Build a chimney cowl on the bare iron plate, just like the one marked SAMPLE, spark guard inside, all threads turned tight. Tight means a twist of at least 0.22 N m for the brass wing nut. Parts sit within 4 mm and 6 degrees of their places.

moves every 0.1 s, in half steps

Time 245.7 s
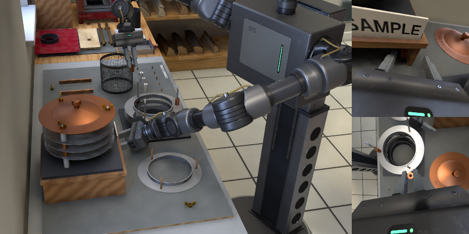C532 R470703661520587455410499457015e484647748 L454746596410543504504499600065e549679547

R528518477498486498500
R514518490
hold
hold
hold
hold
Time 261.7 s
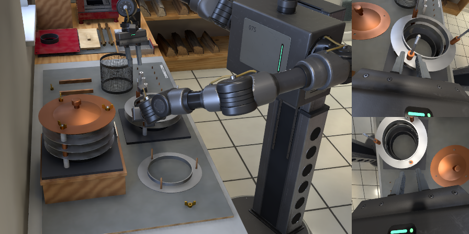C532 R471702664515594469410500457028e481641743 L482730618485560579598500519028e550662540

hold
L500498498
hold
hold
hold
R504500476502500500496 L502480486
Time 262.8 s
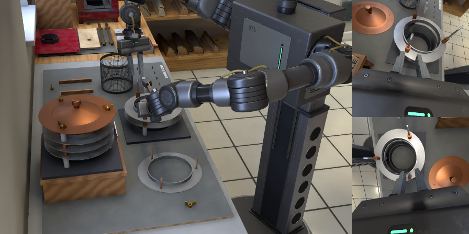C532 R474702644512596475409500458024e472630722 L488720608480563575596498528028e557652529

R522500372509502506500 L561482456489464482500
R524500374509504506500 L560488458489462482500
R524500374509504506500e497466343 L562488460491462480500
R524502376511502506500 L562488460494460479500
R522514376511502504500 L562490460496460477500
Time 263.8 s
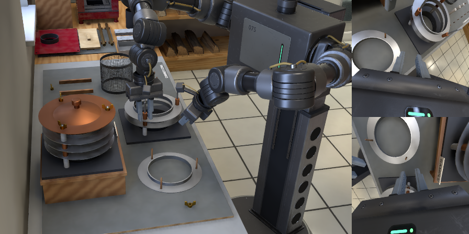C532 R485715583503600493407501463024e476628646 L518713588464579549551473582028e580637508

R513592413507502505500 L562490460510458477500
R513598417506502503500 L560488460510458479500
R511598427506502503500 L560490462512458480500
R509592439 L557490465513458482500e562486470
R505576458501500504500 L548492470513466486500e555490477
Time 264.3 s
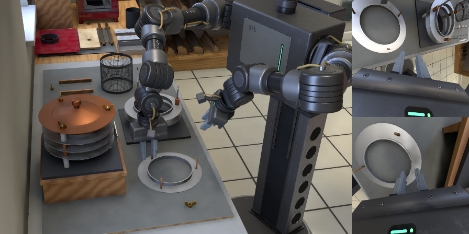C532 R489738563501600500407501464024e490645621 L533711578460581543512458590028e595634500

R502558476 L534494480510474492500e544492481
R497534491 L518496489505486495500
R496514499500500500500
hold
hold
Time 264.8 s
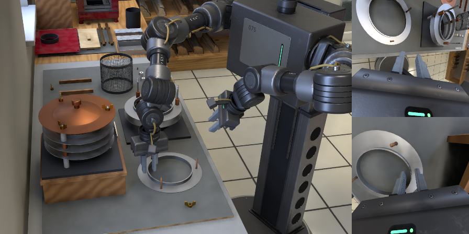C532 R489746560500600500407500464024e494652617 L538710575459581542499454589028e601633498

hold
R500512500 L499506494512494500503
R500524502 L497512485523488498500
R500532502 L496516477535484498500
R498528502 L495518473541480499500
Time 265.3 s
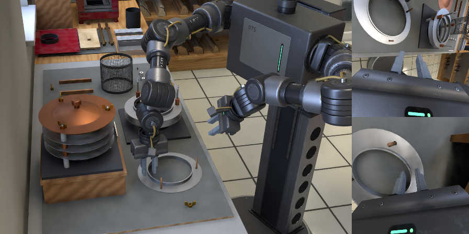C532 R489750561500600500407500464024e494655616 L537712572457575550493442581031e608641494

R500518502 L495520471544476502500
R500506502500502500476 L493522472546474506500
L493522472545472510500
R500500502500500500500 L493520470545472512500
R500488500 L493520470544470516500
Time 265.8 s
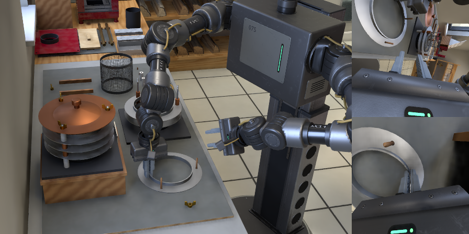C532 R489752561500600500406500465002e494656617 L535717565441550563482415550031e627662489

R500476500 L493520470544470518500e562576507
R500466500 L495522473541468521500e553574511
R502462502 L495522473541468523500
R500462502 L492520474538466527500
R500460500 L486520475536466527500
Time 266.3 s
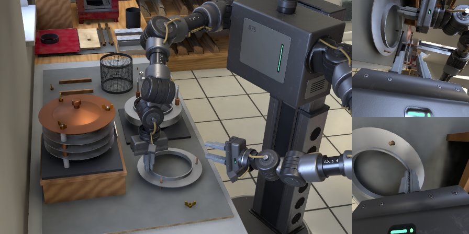C532 R488745561499600500407499465002e493651618 L534722558418515556490401513031e640682492

R502456500 L473516491527474521500
R502454502500502498500 L464508510514484513500
R499444506500506498500 L469500515
R498438512500512498500 L486500508502498502500
R499450520500524498500 L498498502
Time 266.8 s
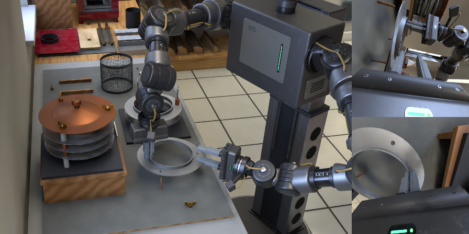C532 R488733561499600499405499469002e492643620 L527725557411500546500400500031e636694496

R499472528500534498500
R496486532502540498500e477490526
R494490533500540498500e477490526
R494490533501540496500e477490528
R496488532501540496500e476492530
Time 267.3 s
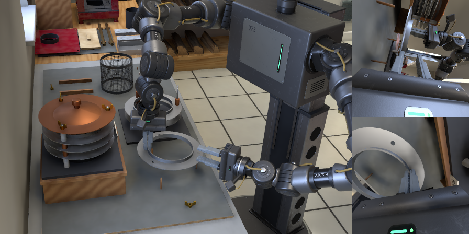C532 R487729569499600500400499501002e486640627 L528725557411500546500400500031e636694496

R494488532500540498500e481486527
R494488532500538498500e481486529
R496490532501538496500e481488529
R496490532499540496500e478494531
R496490532498540498500e483486529
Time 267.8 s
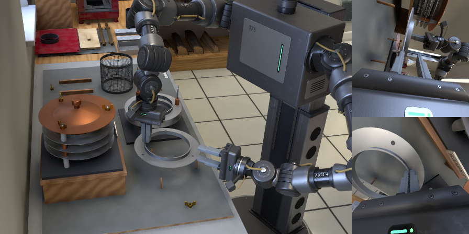C532 R486727577499600500407499535003e481637634 L528725557411500546500400500031e636694496

R496490532500540498500e485482530
R496488532500538498500e485488528
R496490532499538496500e480496533
R494490532499538496500
R494490532498538498500e485492530
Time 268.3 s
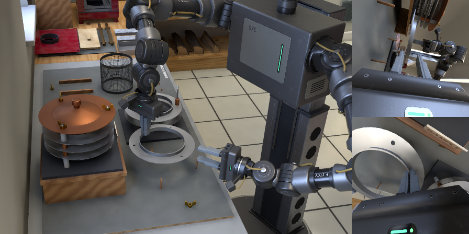C532 R484725584500600500424500565002e477635641 L528725557411500546500400500031e636694496

R495490530498536498500e489482527
R498492524498530498500e492484523
R500492514498518498500
hold
hold
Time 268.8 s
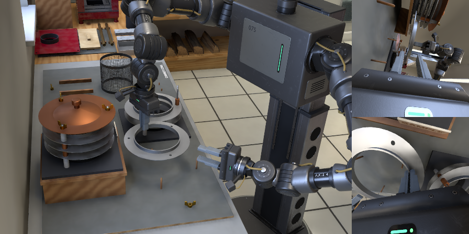C532 R483724589500600500440500580002e475632645 L528725558411500546500400500031e636694496

R500496500498500500500
hold
hold
hold
L484502509502500500500
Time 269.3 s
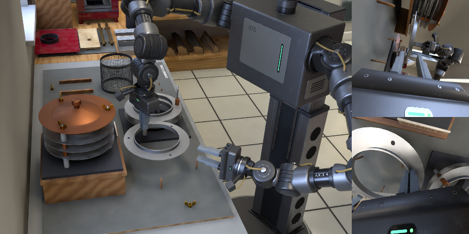C532 R483724589500600500440500580002e475632645 L528725557411500546500400500031e636694496

L466504518504500503500
L453506524
R500498500 L451506526502500502500
L453502524e449516511
L462498522e456510510
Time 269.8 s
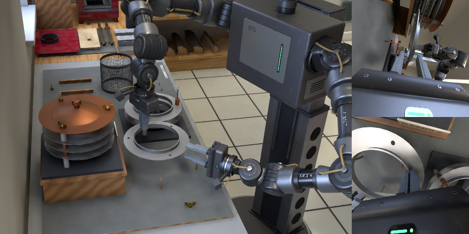C532 R483724589500600500440500580002e475632645 L517726563411497546502400498031e625699499

L478498512e475504506
Le491502503
hold
L502498500500500500469
hold
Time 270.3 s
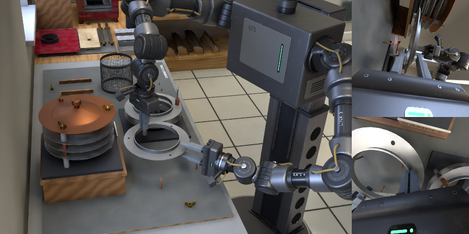C532 R483724589500600500440500580002e475632645 L514726564411497546502400498031e622700500

hold
hold
hold
hold
R502500500500500500522
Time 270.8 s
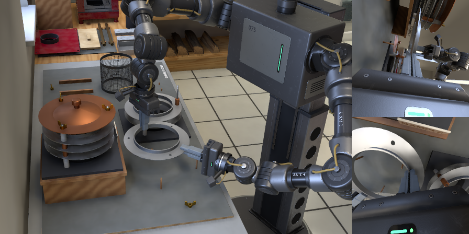C532 R483724589500600500440500580002e475632645 L514726564411497546502400498002e622700500

L500500500
hold
R500498500498500500500
R500496500
R502484502
